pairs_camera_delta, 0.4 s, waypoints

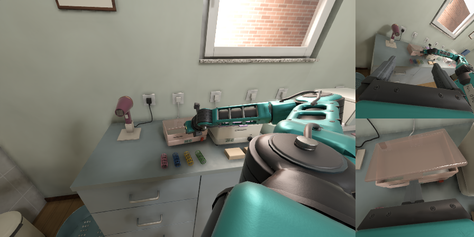R 64 67 663, -18 33 93, 96 -13 24, 0. L -327 70 80, 36 -22 90, 90 -17 -40, 94. Camera 479, 0 -88 -47

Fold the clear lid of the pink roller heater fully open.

R: position x=-7 y=-67 z=-10 rotation rx=-0.3 ry=-0.4 rz=-0.2 grip=+1 | L: position x=+0 y=+0 z=+0
